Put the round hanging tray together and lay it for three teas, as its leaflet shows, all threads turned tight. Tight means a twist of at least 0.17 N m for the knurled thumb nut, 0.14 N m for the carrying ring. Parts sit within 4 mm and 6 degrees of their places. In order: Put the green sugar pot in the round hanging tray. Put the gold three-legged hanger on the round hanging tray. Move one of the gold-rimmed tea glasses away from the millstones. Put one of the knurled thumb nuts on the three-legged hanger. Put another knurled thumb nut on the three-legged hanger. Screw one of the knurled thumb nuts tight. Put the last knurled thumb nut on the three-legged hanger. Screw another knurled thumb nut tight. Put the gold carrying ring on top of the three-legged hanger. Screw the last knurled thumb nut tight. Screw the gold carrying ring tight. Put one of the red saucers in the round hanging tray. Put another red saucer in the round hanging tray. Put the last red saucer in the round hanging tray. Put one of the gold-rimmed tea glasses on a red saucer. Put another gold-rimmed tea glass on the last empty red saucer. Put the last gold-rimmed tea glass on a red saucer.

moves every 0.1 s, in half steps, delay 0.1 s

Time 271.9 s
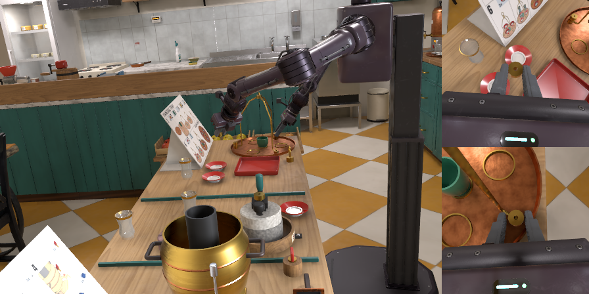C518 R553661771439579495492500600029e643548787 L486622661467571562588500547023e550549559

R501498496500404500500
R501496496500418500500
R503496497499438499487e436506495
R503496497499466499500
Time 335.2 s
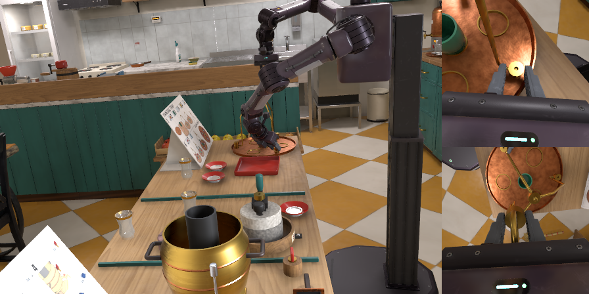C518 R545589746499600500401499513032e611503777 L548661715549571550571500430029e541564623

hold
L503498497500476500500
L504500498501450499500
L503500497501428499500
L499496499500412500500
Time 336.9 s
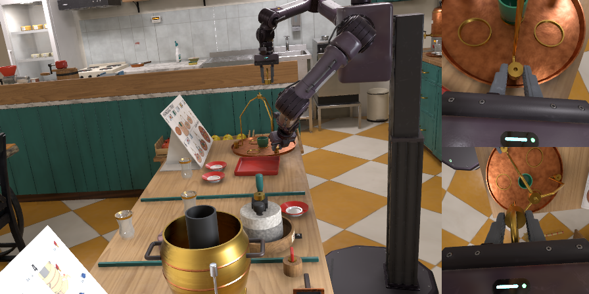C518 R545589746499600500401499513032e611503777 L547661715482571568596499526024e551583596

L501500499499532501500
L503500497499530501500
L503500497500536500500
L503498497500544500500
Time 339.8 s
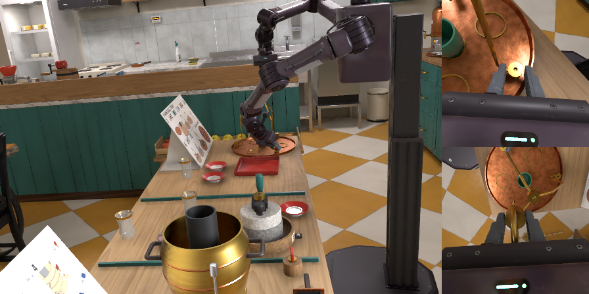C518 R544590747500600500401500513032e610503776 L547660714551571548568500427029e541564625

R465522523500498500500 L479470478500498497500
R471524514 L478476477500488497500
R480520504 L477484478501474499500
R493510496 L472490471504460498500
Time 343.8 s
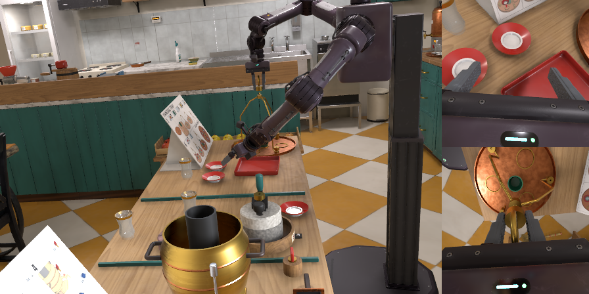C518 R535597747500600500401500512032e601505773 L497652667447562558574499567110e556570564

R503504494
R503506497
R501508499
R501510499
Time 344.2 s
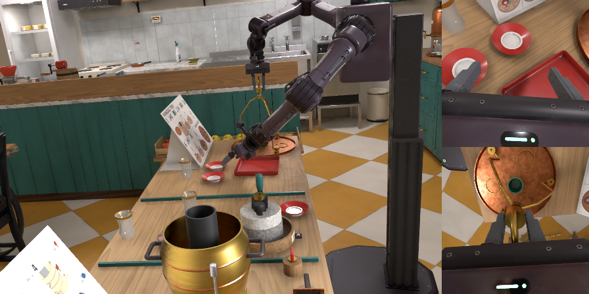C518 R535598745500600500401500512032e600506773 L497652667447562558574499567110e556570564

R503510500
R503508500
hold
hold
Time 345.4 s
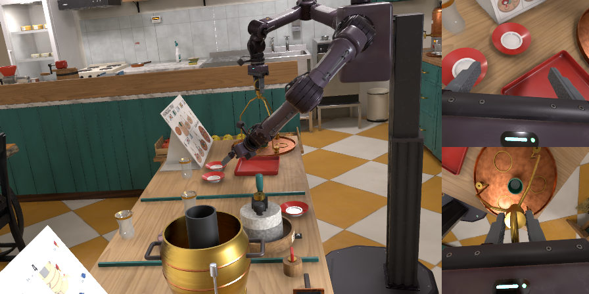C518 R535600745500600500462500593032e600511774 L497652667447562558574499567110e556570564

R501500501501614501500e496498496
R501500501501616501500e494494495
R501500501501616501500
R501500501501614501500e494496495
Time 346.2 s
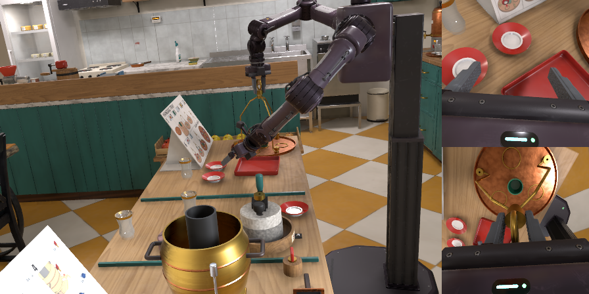C518 R535601745500600500598500522032e600511774 L497652666447562558574499567110e556570564

R503500503500542500500
hold
hold
hold
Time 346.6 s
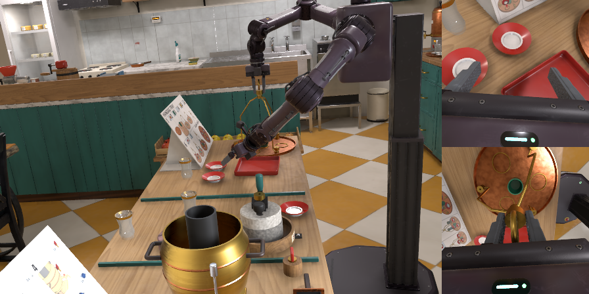C518 R534601745500600500599500487032e600511774 L497652666447562558574499567110e556570564

hold
hold
hold
hold
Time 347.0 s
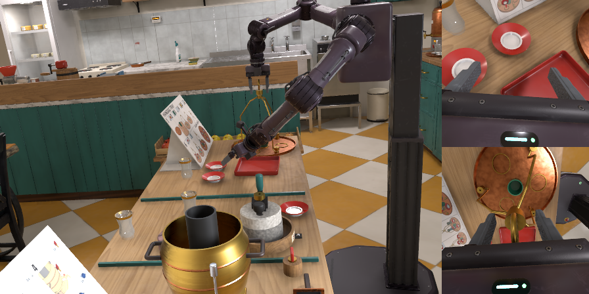C518 R535601745500600500599500487064e600511774 L497652667447562558574499567110e556570564

hold
hold
R503500500501472501500
R501502499501440501500e493488490
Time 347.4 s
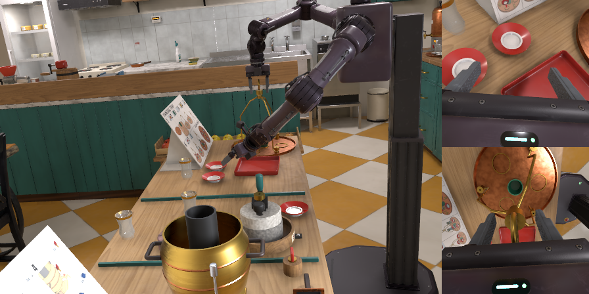C518 R535601745500600500600500490064e600511774 L497652667447562558574499567110e556570564

R501502499500412500500
R501498499500394500500
R503498500501388499500e494480486
R503498500501386499500
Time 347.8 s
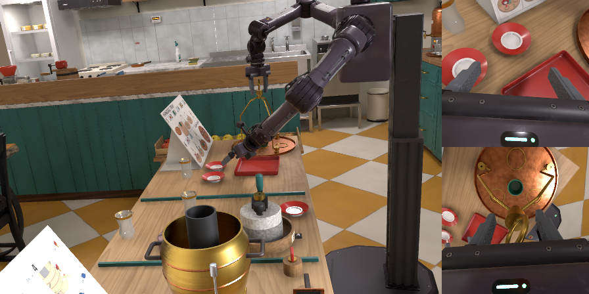C518 R534601745500600500582500557064e600508773 L497652667447562558574499567110e556570564

R503498500500386500500
R503498500500386500500e496496496
R503500500500386500500
R503500500500386500500e494508500
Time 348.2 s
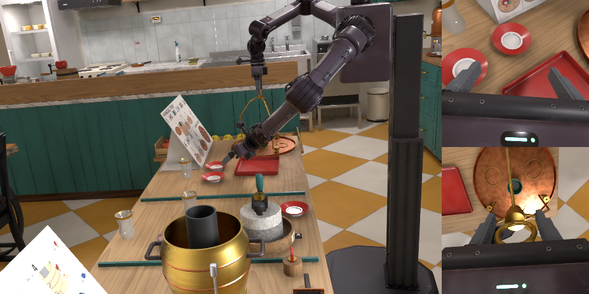C518 R535601745500600501509499600064e599505771 L497652667447562558574499567110e556570564

R501498499500386500500
R503498500500386500500e496502499
R503498500500386500500
R503500500500390500500e494502497
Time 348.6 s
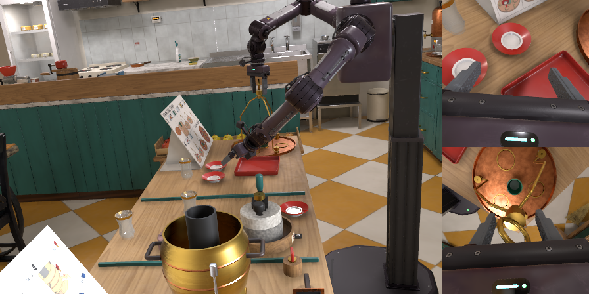C518 R535601745500600501430499571064e600505772 L497652667447562558574499567110e556570564

R501498499500406500500e493508499
R503498500501428499461
R503498500500460500500
R503498500500486500500
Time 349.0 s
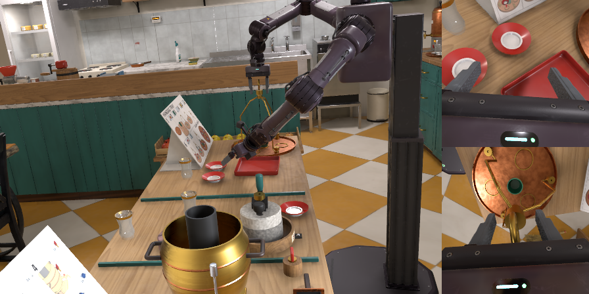C518 R535601745500600501401500515064e599505771 L497652667447562558574499567110e556570564

R503500500
hold
hold
hold
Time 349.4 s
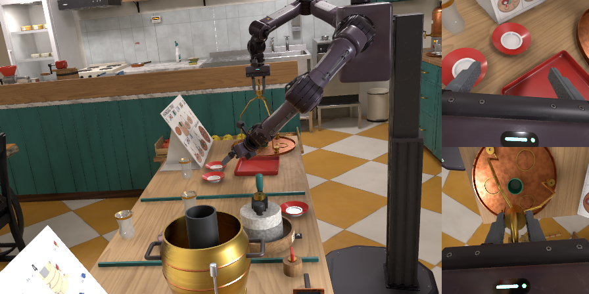C518 R535601745500600501401500512032e599505771 L497652667447562558574499567110e556570564

hold
R503498500500506500500
R503498500500530500490
R503498500500558500500
R501498499499586501500
R501498499499604501500
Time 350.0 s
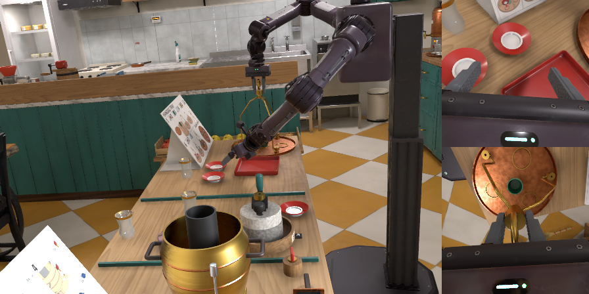C518 R535601745500600501406500535032e599506772 L497652667447562558574499567110e556570564

R501498499499612501500
R500498500499614501500e496514502
R500498500501614501500
R500498500501614501500e497504500
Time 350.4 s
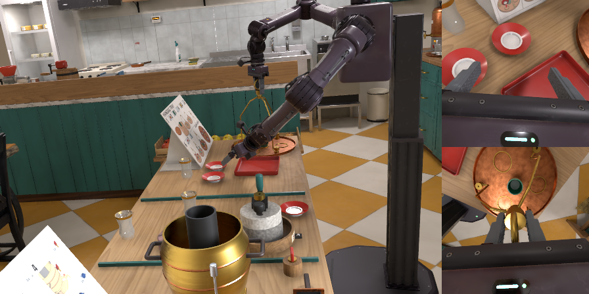C518 R535601745500600500462500593032e600510774 L497652667447562558574499567110e556570564

R501498501500614503500e497498497
R501498501500614503500
R501498501501614501500e496496496
R501498501500614500500
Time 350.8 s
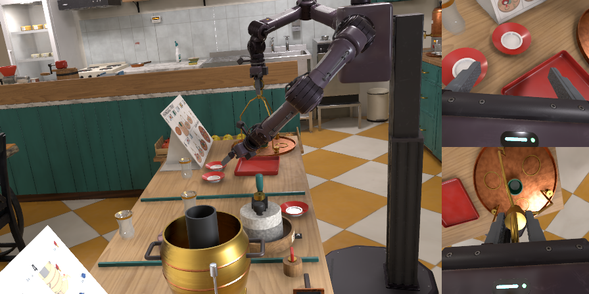C518 R535601745500600500547500589032e600511774 L497652667447562558574499567110e556570564

R501498501500614500500e497504500
R501498501501612501500e496496496
R501498501501596501500
R501498501501574501532
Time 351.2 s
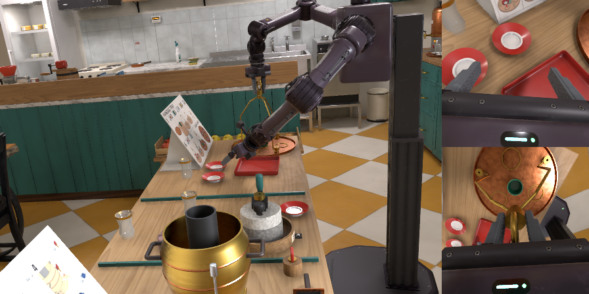C518 R535601745500600500598500522032e599511774 L497652667447562558574499567110e556570564

R501498501499540501500
R503498503499512501500e497498497
R503498503501502501500
R503498500
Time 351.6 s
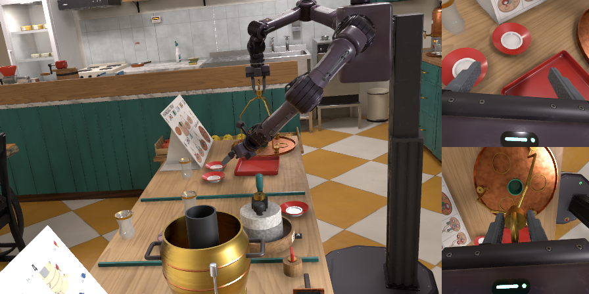C518 R534601745500600500599500487043e600512775 L497652667447562558574499567110e556570564

hold
hold
hold
R503498497500470500500
R503498497499436499500
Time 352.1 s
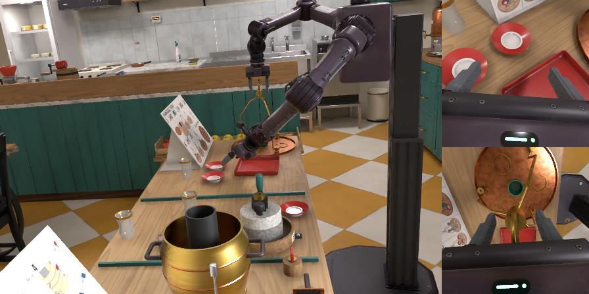C518 R534601745500600501599500487064e600511774 L497652667447562558574499567110e556570564

R503498500499412499500e493488490
R503498500500396500500
R501498499500388500500e497478489
R504500498500386500500
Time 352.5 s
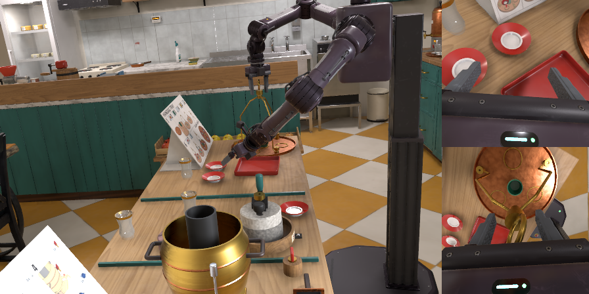C518 R534601745500600500588500548064e600509773 L497652667447562558574499567110e556570564

R503498500500386500500
R503498500500386500500
R503498500499386501500e496496496
R501500499499384501500
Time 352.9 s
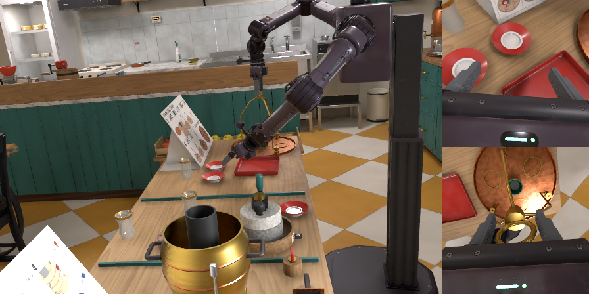C518 R534601745500600500520500598064e599505771 L497652667447562558574499567110e556570564

R503500500500386500500e494504497
R503498500500386500500
R503498500500386500500e494504497
R501498499500388500500
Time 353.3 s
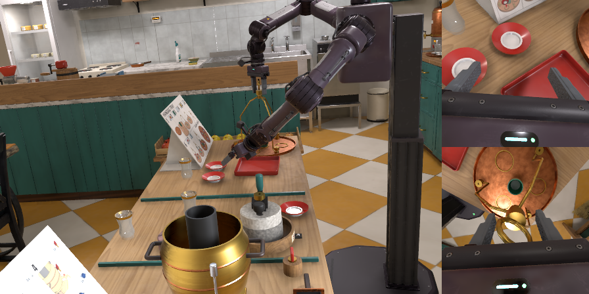C518 R535601745500600500437500578064e600505771 L497653667447562558574499567110e556570564

R503500500500406500500
R503498500500428500461e496510502
R503498500500460500500
hold
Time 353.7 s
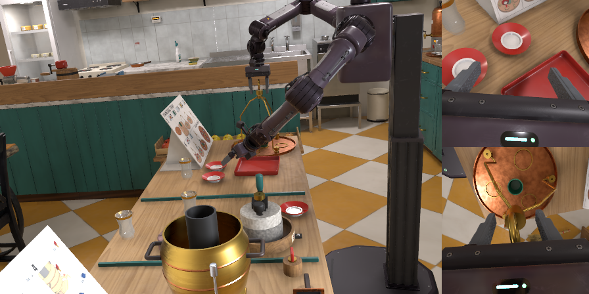C518 R534601745500600500402500518064e599505771 L497652667447562558574499567110e556570564

R503498500500498500500
hold
hold
hold
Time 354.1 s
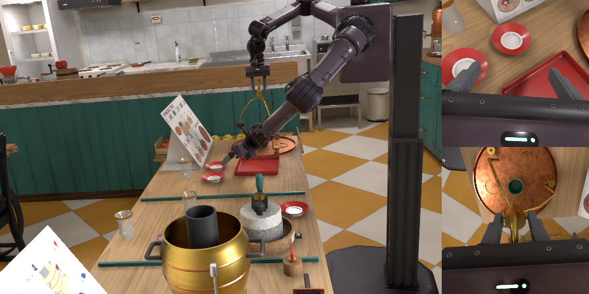C518 R535601745500600500401500512032e600505772 L497652667447562558574499567110e556570564

hold
R501498499500506500500
R501498499500530500490
R501498499500558500500
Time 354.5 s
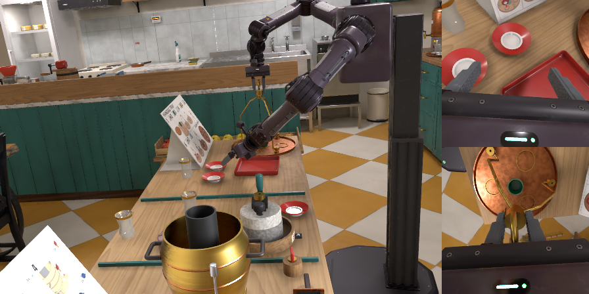C518 R535601745500600500401500517032e599505772 L497652667447562558574499567110e556570564

R501498499500584500500
R501498499500604500500
R501498499500612500500
R501498499500614500500
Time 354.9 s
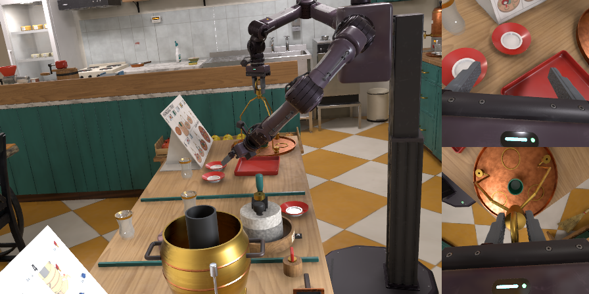C518 R535601745500600500434500575032e600509773 L497652667447562558574499567110e556570564

R501498499500614500500e496502499
R501498499500616500500e494494495
R501498499500614500500
R501498499500614500500e494496495
